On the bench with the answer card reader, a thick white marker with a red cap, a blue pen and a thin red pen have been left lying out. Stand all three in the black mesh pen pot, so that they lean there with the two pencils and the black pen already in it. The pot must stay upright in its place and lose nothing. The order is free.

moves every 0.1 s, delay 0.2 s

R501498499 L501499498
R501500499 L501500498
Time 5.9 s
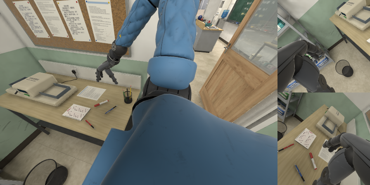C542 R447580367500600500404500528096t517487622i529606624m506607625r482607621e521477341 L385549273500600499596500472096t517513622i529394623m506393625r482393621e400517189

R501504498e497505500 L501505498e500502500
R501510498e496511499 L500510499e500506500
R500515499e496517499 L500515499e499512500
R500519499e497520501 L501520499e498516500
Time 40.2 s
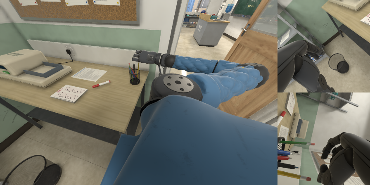C542 R493557399446523581418464456003t517532607i525560609m506544575r487540566e590535318 L404549268500600499596500472096t517513622i529394623m506393625r482393621e407507185

Re498491502
hold
hold
Ri500501501
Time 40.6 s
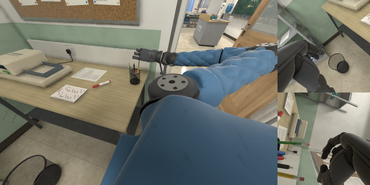C542 R494555399446522581418464455003t517532607i525560609m506544575r487540566e589527319 L404549268500600499596500472096t517513622i529394623m506393625r482393621e407507185

Rt500496505i501506507
Rt499484514i501520516
Rt499469516i503535515
Rt500466509i503536506
Rt501471501i502521500
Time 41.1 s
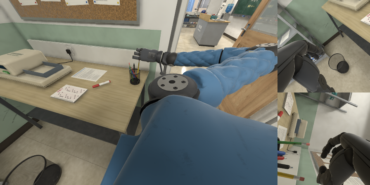C542 R494555399446522581418464455021t516522618i526575622m506544575r487540566e590527319 L404548268500600499596500472096t517513622i529394623m506393625r482393621e407507185

Ri501510498
hold
hold
hold
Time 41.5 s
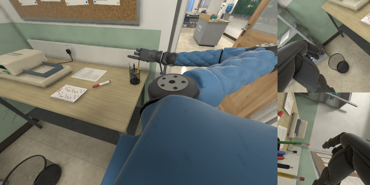C542 R494555399446522581418464455069t517488622i529604624m506544575r487540566e590527319 L404548268500600499596500472096t517513622i529394623m506393625r482393621e407507185

R495489498496503501500t500511501i500495501e498492502
R489480498492506502500i499490501e497487502
R484475498489507502500t500513501i499486501e498495504
R481472499486509503500t500513500i499488500e499512507
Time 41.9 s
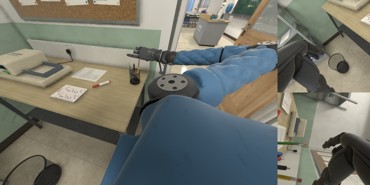C542 R491551399450527582417460462059t517496623i528599625m506544575r487540566e589524319 L404548268500600499596500472096t517513622i529394623m506393625r482393621e407507185

R479472499485510503500t500514500i499488500e499534513
R478475497485509503500t500513500i499489500e492554524
R477476498486509503500t500513500i499488500e483556534
R475479498485509503500i499488500
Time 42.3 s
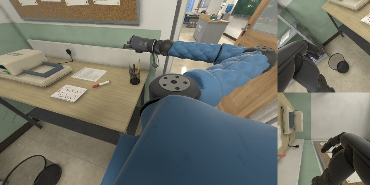C542 R482541399459543581415451483036t517511623i527583625m506544575r487540566e588536325 L404548268500600499596500472096t517513622i529394623m506393625r482393621e407507185

R474485499485511503500t500501500i500498500m500500499
R473492499485511503500t500496500i500499500m500500499
R473499499485511503500t500501500i500498500m500501500
R475507500485510503500m500500501
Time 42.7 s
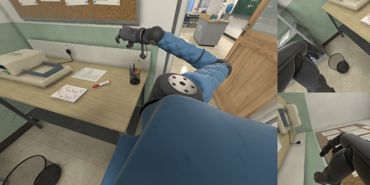C542 R470535398468559574416446508026t517517623i526576625m506544574r487540566e576547342 L404549268500600499596500472096t517513622i529394623m506393625r482393621e407507185

R477513500485510503500t500501500i500499500
R480516500485510503500t500505500i500494499m500500499
R482519499485510503500t500501500i500499500m500500499
R484521499485510503500t500503500i500496500
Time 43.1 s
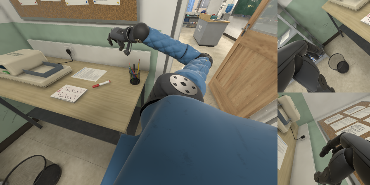C542 R460541399476574562422447533022t517519623i526572625m506544575r487540566e564544353 L404549268500600499596500472096t517513622i529394623m506393625r482393621e407507185

R486521500485510503500t499500500i500502500m500500501
R487522500484510503500
R488522500484510503500
R488523500485510503500
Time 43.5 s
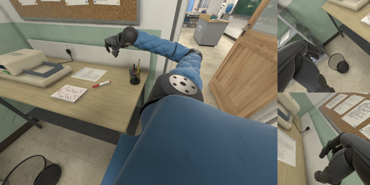C542 R454552399480586546432454557020t516521624i526571625m506544575r487540566e556542358 L404548268500600499596500472096t517513622i529394623m506393625r482393621e407507184

R488523500485510503500
R488524500485510503500t501500500
R489524501485510503500
R489525501485510503500
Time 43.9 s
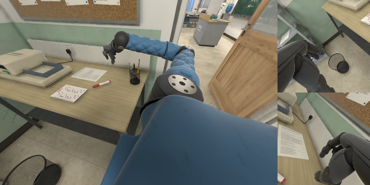C542 R448563399482594528444467576020t516521624i526572625m506544575r487540566e549540362 L404548268500600499596500472096t517513622i529394623m506393625r482393621e407507184

R489525500485509503500
R489526500485509503500
R490528501485510503500
R490529501485510503500
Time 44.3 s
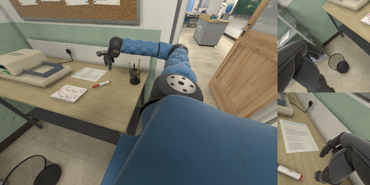C542 R443576399480598508457484589020t517521624i526572625m506544575r487540566e542539365 L404548268500600499596500472096t517513622i529394623m506393625r482393621e407507184

R492529501485510503500
R493528500486509503500
R496524500490507502500
R498519500494504501500
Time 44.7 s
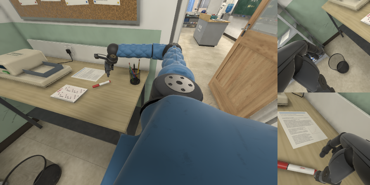C542 R439589399476596488471504596020t517521624i526572625m506544575r487540566e536539366 L404548268500600499596500472096t517513622i529394623m506393625r482393621e408507184

R500509499497502501500
R501502499
hold
hold
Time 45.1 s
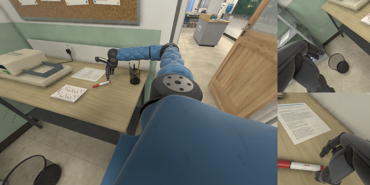C542 R438595399474595483475510596020t517521624i526572625m506544575r487540566e534539367 L404548268500600499596500472096t517513622i529394623m506393625r482393621e408507184

R500507498
R501516498
R501517498
R501512498
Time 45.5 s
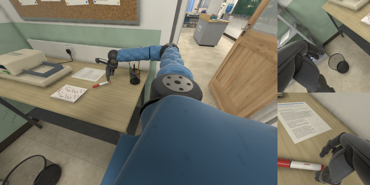C542 R438599399474595484475510596020t517521624i526572625m506544575r487540566e534539367 L404548268500600499596500472096t517513622i529394623m506393625r482393621e408507184

R500507499
R501505499
R501502499
hold
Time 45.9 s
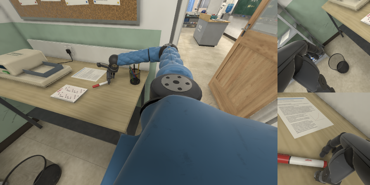C542 R438604399474595484475510596020t517521624i526571625m506544575r487540566e533540367 L404548268500600499596500472096t517513622i529394623m506393625r482393621e408507184

hold
Rt500505500i500496500
hold
hold
Rt500504500i500496500
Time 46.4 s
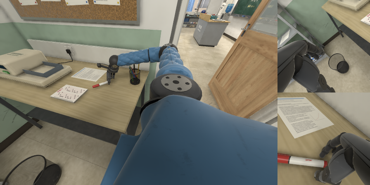C542 R438604399474595484475509596016t517524624i526570625m506544575r487540566e533540367 L404549268500600499596500472096t517513622i529394623m506393625r482393621e407507185

Rt500504500i500496500
Ri500496500
Rt500504500i500496500
Rt500504500i500495500
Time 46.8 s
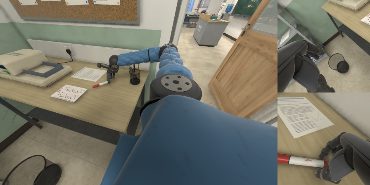C542 R438604399474595484475509596010t517529624i525566625m506544575r487540566e533540367 L404549268500600499596500472096t517513622i529394623m506393625r482393621e408507185

Rt499504500
Rt499504500i499495500
Rt500504500i500495500
R501500498t501502499i500497499m500500499
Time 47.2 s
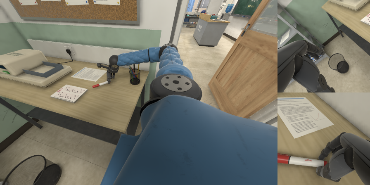C542 R438604399474595484475509596004t517533624i525562625m506544575r487540566e533540367 L404548268500600499596500472096t517513622i529394623m506393625r482393621e407507185

R501501498t501507498i499492497m500500497r500500498
Rt501512496i499488495r500500497
Rm500500497
R501501498t502513496i499488496m500500497r500500497
Rm500500497r500500497
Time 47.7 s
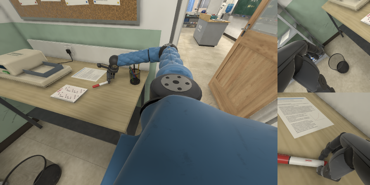C542 R438604399474595484475509596002t516534623i525560624m506544573r487540564e533540367 L404548268500600499596500472096t517513622i529394623m506393625r482393621e407507185

Rm500500497
R501502499m500500497r500500497
hold
Rm500500497r500501497
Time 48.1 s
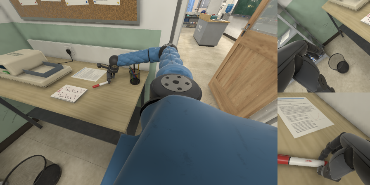C542 R437604399473595484475509596002t516534623i525560624m506544568r487540561e533540367 L404548268500600499596500472096t517513622i529394623m506393625r482393621e407507185

hold
Rt503513496m500500497r500501498
hold
hold
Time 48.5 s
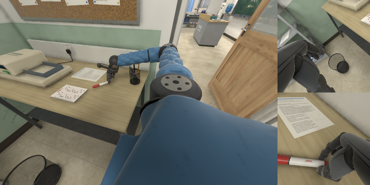C542 R437604399473595484475509596002t516533623i525560624m506544565r487542557e533540367 L404549268500600499596500472096t517513622i529394623m506393625r482393621e407507185

R502495498m500501499r500501499
R502487498500499500500
R501478498503497500500t503511497i499490497
R502472497507494500500t503507498i500494498
R503469496510491501500t503505499i500495499m500500501r500500501
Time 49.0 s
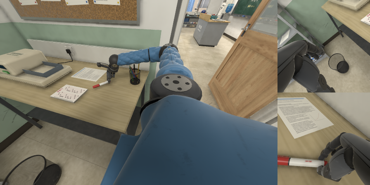C542 R438601399474595484474509596002t516534623i525560625m506545563r486543556e535539367 L404549268500600499596500472096t517513622i529394623m506393625r482393621e408507184

R505469496512489501500
R506470495513488501500m500499502r500500502
R507470495514487501500t501506498
R508472495514487501500
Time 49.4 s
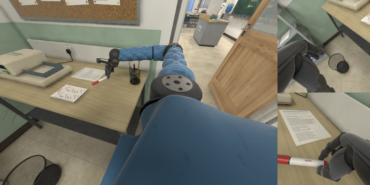C542 R439588398475597496461494592004t517533624i525561625m506545564r486543557e541539365 L404548268500600499596500472096t517513622i529394623m506393625r482393621e408507184

R508473494514488501500
R509474493513488501500
R510475493513487501500e518503492
R510476494514488501500e516505492
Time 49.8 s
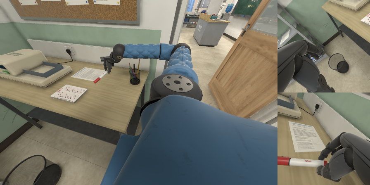C542 R442577396473596512444475579003t517533623i525561625m506544565r486543558e549538362 L404548268500600499596500472096t517513622i529394623m506393625r482393621e407507184

R510476494514488501500
R511477494513487501500
R511477494513487501500
R512478493513488501500i499494498r500499500
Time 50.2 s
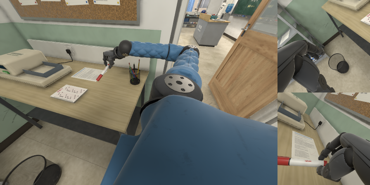C542 R446567395468591526431459560003t517533623i525561625m506544565r486543558e558539357 L404549268500600499596500472096t517513622i529394623m506393625r482393621e407507184

R514479494513488501500t501508498i499492497
R515480494514488501500t501506499i499494498m500500499r500500499
R516480495514488501500
R517482495513487501500t502508498i499493498
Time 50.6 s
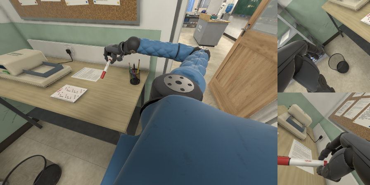C542 R452558393461584537423448537003t516533623i525560625m506544565r487542558e567538351 L404549268500600499596500472096t517513622i529394623m506393625r482393621e407507185

R518484495513488501500t502507498i499494498
R517486496511489501500t502508498i499493498e516483483
R515488496510490500500t502509497i499491497
R514489498509492500500t503510497i499490496m500501499r500500499e509481487
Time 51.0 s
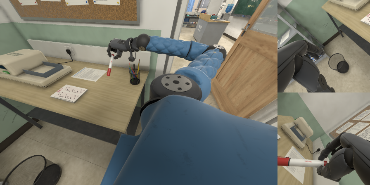C542 R458550391453575546419443511003t516533623i525561625m506544564r487542557e575533343 L404549268500600499596500472096t517513622i529394623m506393625r482393621e407507185

R514491498508493501500t503512497i499489496e508500490
R514492498508493501500t502508498i499493498e508523494
R513492498508493501500t502506499i499495499
R515492498509492500500m500499501r500500501
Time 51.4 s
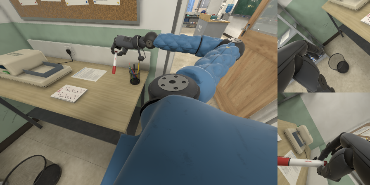C542 R464546391447569549419442494003t516534623i525560625m506545564r486542557e580532337 L404548268500600499596500472096t517513622i529394623m506393625r482393621e407507185

R520492497511490500500m500499502
R524491497513488500500t502506498i499494497r500500502
R526492497514487501500t502508498i499492497r500500501
R527493498514487501500t502509497i499491497m500501499r500500499
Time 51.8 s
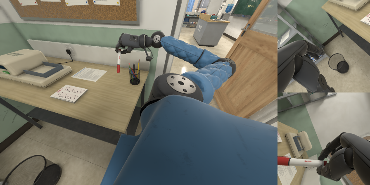C542 R471543390439561551422443474003t517533624i525561625m506544565r487542557e580553335 L404549268500600499596500472096t517513622i529394623m506393625r482393621e407507185

R527494498514487500500t502511497i499490497
R528494500514488500500t503512496i499489496
R529495501514488500500t503513496i499488495m500500499
R527499505514488500500
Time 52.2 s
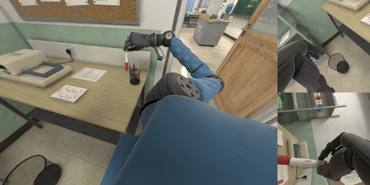C542 R482540390428549550430451448003t516534623i525560625m506545564r486542557e577566333 L404549268500600499596500472096t517513622i529394623m506393625r482393621e407507185

R521504511513489500500i499488496
R510508513510491500500
R498509512506494500500
R493507508503497499500t503510497i499490497
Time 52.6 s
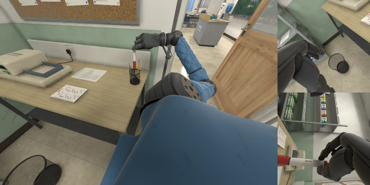C542 R492541393420538546441462428002t516534623i525560625m506545564r486542557e573570336 L404549268500600499596500472096t517513622i529394623m506393625r482393621e407507185

R496503503502499499500t502506498i499494498
Rt502505499i499495499
R501498499i499495498m500500501r500500501
hold
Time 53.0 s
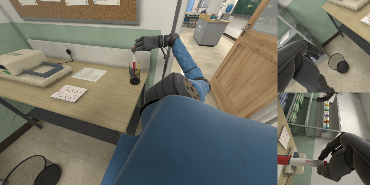C542 R490544396418536544445466424003t517533623i525561625m506545564r486542557e571570338 L404549268500600499596500472096t517513622i529394623m506393625r482393621e407507184

R500502499500498500500m500499502
R500509499500494500500
R500515499501491500500
R500520499501490500500
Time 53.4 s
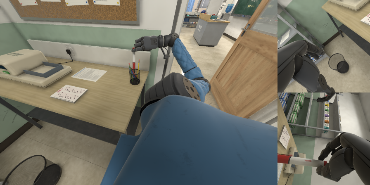C542 R490545396417536541447466423003t517533624i525561625m506544565r487542558e570570339 L404549268500600499596500472096t517513622i529394623m506393625r482393621e407507185

R501524498500492500500
R501529497
R501532496
R500531496t500503499i500497500r500500501
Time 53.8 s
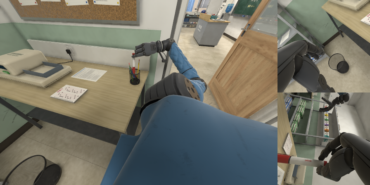C542 R490555396412536531457467416000t517535623i525559624m506544566r487542558e568573339 L404549268500600499596500472096t517513622i529394623m506393625r482393621e407507184

R500529497t498497501i500504502m500500509r500498509
R501521499t499500501i500501502
R501509499t499501501i500499501
Rt500503500i500495500
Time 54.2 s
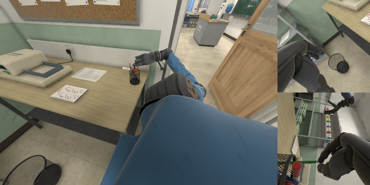C542 R489569395412536531457466416000t517538623i524557624m506543571r487541563e568578335 L404549268500600499596500472096t517513622i529394623m506393625r482393621e407507184

Rt500504500i500494500
Ri500495500
Rt500501501i500498500
Rt500495500i500504500
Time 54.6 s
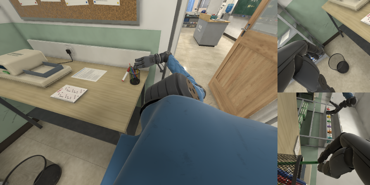C542 R490571395412536531457466416000t517540623i524554626m506544575r487540566e568578335 L404549268500600499596500472096t517513622i529394623m506393625r482393621e407507184

Rt500489500i501511500
Rt500488499i501514500
hold
hold
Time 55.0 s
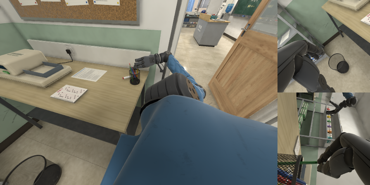C542 R490571395412536531457466416001t517534624i524558626m506544575r487540566e568578335 L404549268500600499596500472096t517513622i529394623m506393625r482393621e407507184

hold
hold
R501495499
R501489499
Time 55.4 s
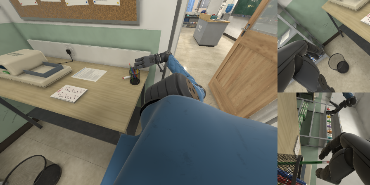C542 R490571395412536531457466416011t517527623i525566625m506544575r487540566e568578335 L404549268500600499596500472096t517513622i529394623m506393625r482393621e407507184

R501479498
R501469498
R506465497
R514465494
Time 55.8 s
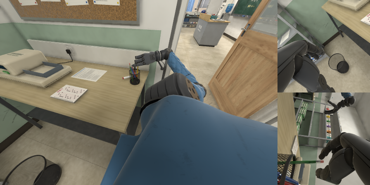C542 R490562395412536531457467416011t517527623i525566625m506544575r487540567e568575337 L404549268500600499596500472096t517513622i529394623m506393625r482393621e407507184

R519471492
R518479493
R513488495
hold
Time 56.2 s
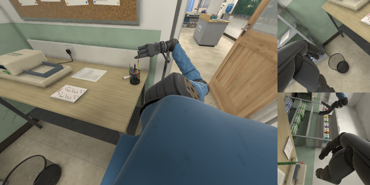C542 R496551392412536531456467416011t517527623i525566625m506544575r487540567e571571337 L404549268500600499596500472096t517513622i529394623m506393625r482393621e407507185

hold
hold
R495495498498504500500t500495500i500505499
R489491497496509500500t500494500i500506499
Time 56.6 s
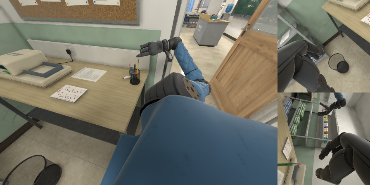C542 R498550392412536531457466416011t517527623i525566625m506544575r487540567e571571337 L404549268500600499596500472096t517513622i529394623m506393625r482393621e407507184

R483489497494513500500
R480488498492516500500i500502500
R479489499491517500500
R479490500492517500500
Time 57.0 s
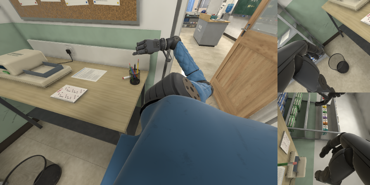C542 R491546392419540543442460429020t516522623i526571624m506544575r487540567e574571334 L404549268500600499596500472096t517513622i529394623m506393625r482393621e407507185

R479492501492517500500
R479494503491517500500
R480497505491517500500
R481499506492517500500
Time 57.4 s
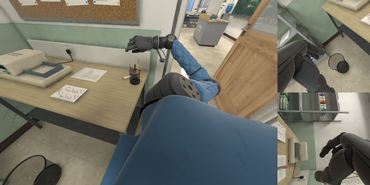C542 R481544394433548556426452452020t516521623i526572625m506544575r487540567e578565332 L404549268500600499596500472096t517513622i529394623m506393625r482393621e407507185

R483501507493516500500
R485503507493515500500e505455506
R488504507494514500500e501461507
R490504506495512500500e496473509
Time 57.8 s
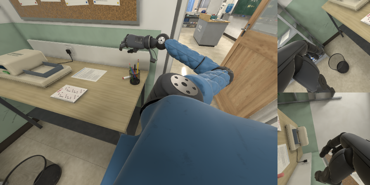C542 R474545398448556565417448478020t516521623i526572625m506544575r487540567e582547334 L404549268500600499596500472096t517513622i529394623m506393625r482393621e407507185

R492504505495510500500e492491511
R492506506494511500500e488513514
R492508510492515500500
R492509512492517500500
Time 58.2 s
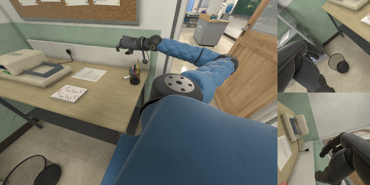C542 R470548401459562567415448497020t516521623i526572625m506544575r487540567e579543338 L404549268500600499596500472096t517513622i529394623m506393625r482393621e407507185

R492509512492518500500
R493510511492518499500
R493511510491517499500
R493512509491517500500
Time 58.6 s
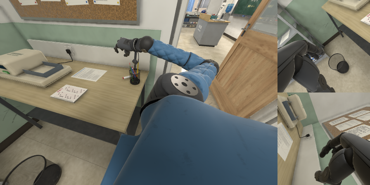C542 R467553407477571567418449525020t516521623i526572625m506544575r487540567e570550346 L404548268500600499596500472096t517513622i529394623m506393625r482393621e407507185

R494513509492517500500
R495514509492517499500
R495515508492517499500
R495515507492517499500
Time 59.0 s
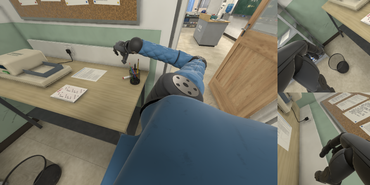C542 R465560411494579561427455552020t516521623i526572625m506544575r487540567e561548354 L404548268500600499596500472096t517513622i529394623m506393625r482393621e407507184

R496516506491517499500
R498517504491517500500
R499518503492517500500
R500519502492517499500
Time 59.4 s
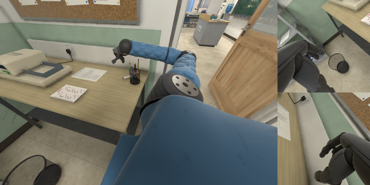C542 R464568414509587549444464575020t516521623i526572625m506544575r487540567e551544361 L404548268500600499596500472096t517513622i529394623m506393625r482393621e407507184

R501519500491517499500
R502519499491517499500
R503519498492517499500
R503519497492516500500
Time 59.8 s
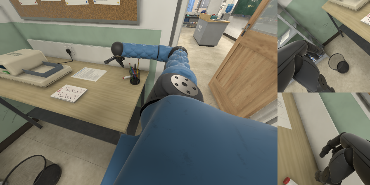C542 R464578414521592533466476591020t516521623i526572625m506544575r487540567e542541365 L404548268500600499596500472096t517513622i529394623m506393625r482393621e408507184

R504520497492516500500
R504519497493514499500
R503515497495509499500
R502510498497505500500
